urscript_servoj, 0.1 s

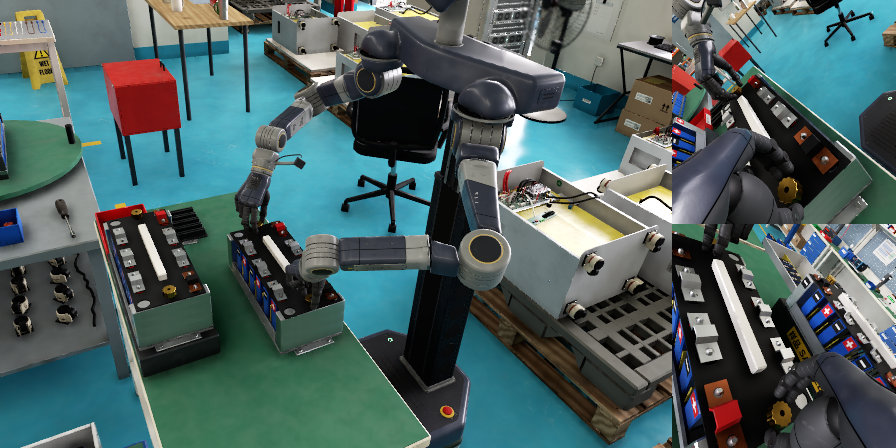R joints 69 59 -103 104 58 -49 -1, 455 -166 134, 0 2 -100, 76 65 1, 33, tips 15 22 124, 24 70 125, 6 71 125, -10 40 66, -22 39 59. L joints 53 65 -93 80 101 -73 -78, 449 166 134, 0 0 -100, 17 99 0, 33, tips 15 -23 124, 24 -70 125, 6 -71 125, -10 -40 66, -21 -39 60. Torso joints 677. Base. Camera 869 1011 962, -41 -73 -55, -89 46 6
servoj([1.2013, 1.0367, -1.7959, 1.8172, 1.0176, -0.8509, -0.0144]) # right
rq_move(166) # right
set_thumb([0.015, 0.022, 0.124]) # right
set_index([0.024, 0.070, 0.125]) # right
set_middle([0.006, 0.071, 0.125]) # right
set_ring([-0.010, 0.040, 0.066]) # right
set_little([-0.022, 0.039, 0.059]) # right
servoj([0.9241, 1.1261, -1.6208, 1.4019, 1.7682, -1.2659, -1.3608]) # left
rq_move(168) # left
set_thumb([0.015, -0.023, 0.124]) # left
set_index([0.024, -0.070, 0.125]) # left
set_middle([0.006, -0.071, 0.125]) # left
set_ring([-0.010, -0.040, 0.066]) # left
set_little([-0.021, -0.039, 0.060]) # left
set_torso([0.677])
set_base([0.000, 0.000, 0.0000])

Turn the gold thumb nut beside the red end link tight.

servoj([1.2019, 1.0355, -1.7961, 1.8177, 1.0157, -0.8513, -0.0121]) # right
rq_move(197) # right
set_thumb([0.015, 0.031, 0.124]) # right
set_index([0.024, 0.062, 0.125]) # right
set_middle([0.006, 0.063, 0.125]) # right
set_little([-0.021, 0.039, 0.060]) # right
servoj([0.9232, 1.1260, -1.6202, 1.3993, 1.7689, -1.2676, -1.3643]) # left
rq_move(196) # left
set_thumb([0.015, -0.029, 0.124]) # left
set_index([0.024, -0.064, 0.125]) # left
set_middle([0.006, -0.065, 0.125]) # left
set_ring([-0.010, -0.041, 0.066]) # left
set_base([0.000, 0.000, 0.0001])
